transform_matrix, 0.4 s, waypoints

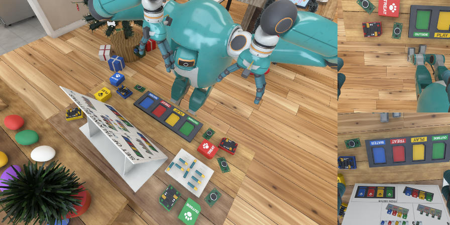R 373 18 321, 0 0 -100, 0 100 0, 126, tips 0 -75 146, 12 74 147, -12 74 147. L 290 331 304, 0 -1 -100, 1 -100 1, 126, tips 0 75 145, 12 -74 147, -12 -74 147. Base. Camera 764 373 711, -47 -33 -82, -62 79 4
right matrix: -1.000 0.002 0.002 0.373 0.002 1.000 0.001 0.018 -0.002 0.001 -1.000 0.321; gripper: 0.126; thumb: 0.000 -0.075 0.146; index: 0.012 0.074 0.147; middle: -0.012 0.074 0.147
left matrix: 1.000 0.006 0.002 0.290 0.006 -1.000 -0.006 0.331 0.002 0.006 -1.000 0.304; gripper: 0.126; thumb: 0.000 0.075 0.145; index: 0.012 -0.074 0.147; middle: -0.012 -0.074 0.147
base: 0.000 0.000 0.000

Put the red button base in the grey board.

right matrix: -1.000 0.002 0.003 0.372 0.002 1.000 0.002 0.018 -0.003 0.002 -1.000 0.321
left matrix: 1.000 0.006 0.002 0.289 0.006 -1.000 -0.005 0.330 0.002 0.005 -1.000 0.305
base: 0.026 0.033 0.018
